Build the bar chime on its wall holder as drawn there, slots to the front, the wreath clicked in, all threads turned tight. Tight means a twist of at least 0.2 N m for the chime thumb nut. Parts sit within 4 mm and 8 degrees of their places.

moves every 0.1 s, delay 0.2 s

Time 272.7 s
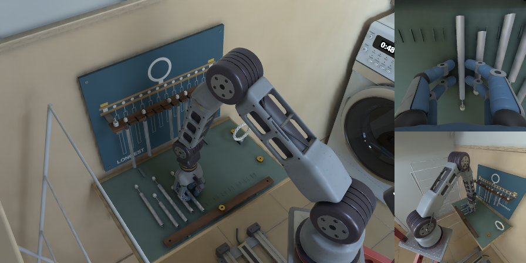C546 R491790455500600500417500444018t518483646i518517646m482517646r482483646e521640433

Rr500500501
R500504500t500504500i500497500m500497500r500504500
Ri500495500m500496500r500505500
Rt500505500m500496500
Rt500504500i500496500m500496500r500505500
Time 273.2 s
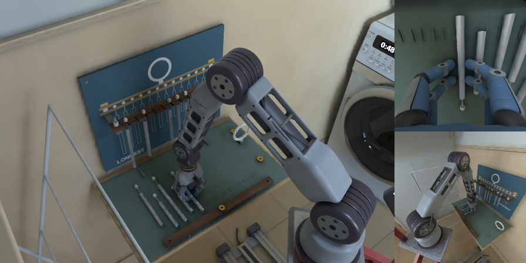C546 R491790455500600500417500444016t518484646i518516646m482516646r482484647e521640433

Rt500504500i500496500m500495500r500505500
Rt500501499i500498499m500498499r500502499
Rt500504498i500493497m500493497r500506497
Rt500506497i500491496m500491496r500509496
hold
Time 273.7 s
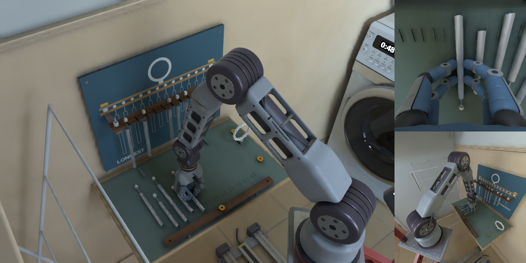C546 R491790456500600500417500444010t518487646i518513646m482513647r482487647e521640433

Rm500492497
R500499499
R500492499
R498481501503501504500
R496472503507501510500
R494471505511502515500
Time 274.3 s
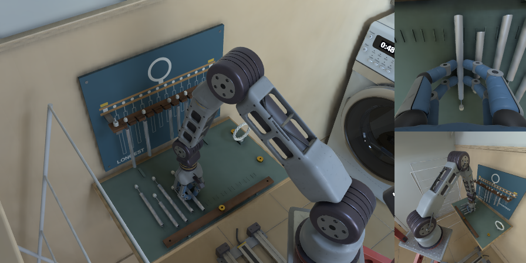C546 R491785456496600503417498445008t518488646i518512646m482512646r482488646e523637431

R493475507514503518500
R492478507516503519500
R493479507518502518500
R492480508520501517500
R491481508521501516500
